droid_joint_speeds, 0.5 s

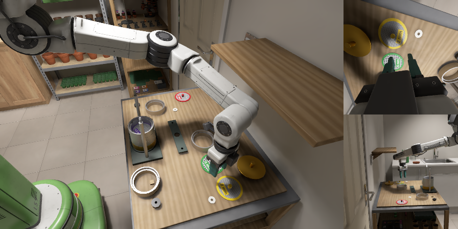R joints 9 77 102 61 -85 -74 3, 748 -398 89, -1 0 -100, -97 -25 1, 38. Torso joints 548. Base. Camera 467 -651 658, 30 68 -67, 91 -42 -2

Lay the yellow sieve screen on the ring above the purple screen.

[0.39, -0.11, -0.10, -0.74, -0.06, 0.04, 0.29, 0.59, -0.001, 0.000, 0.000, 0.000]
